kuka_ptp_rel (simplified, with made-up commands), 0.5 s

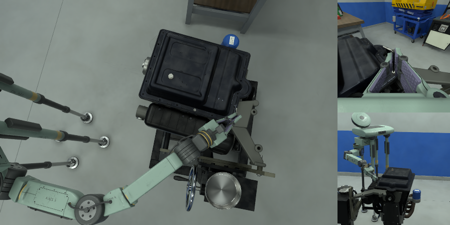R joints -36 100 -97 56 -83 19 5, 513 831 1021, 0 94 -33, 100 0 0, 4. Torso joints 617. Camera 476 552 1885, -14 9 -99, 56 83 0

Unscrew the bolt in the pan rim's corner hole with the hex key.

PTP_REL {A1 -2.96, A2 3.93, A3 -5.08, A4 5.90, A5 -42.03, A6 9.97, A7 52.82}
GRIP(0.0)
